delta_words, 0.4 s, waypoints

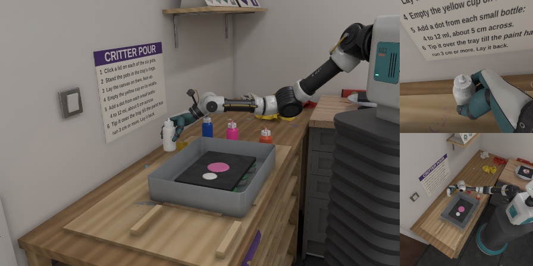R -147 448 1309, -43 71 -56, -78 3 63, 42, tips 15 16 125, 21 72 126, 4 73 126, -12 68 121, -28 66 109. Base. Camera 568, -1 32 95, 100 4 0

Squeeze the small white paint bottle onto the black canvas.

R left 10 down 50 away 12 tipaway 1 cw 1 tipleft 1 close 15t501517497i499492498m500493498r500498499l500500500 B500500500
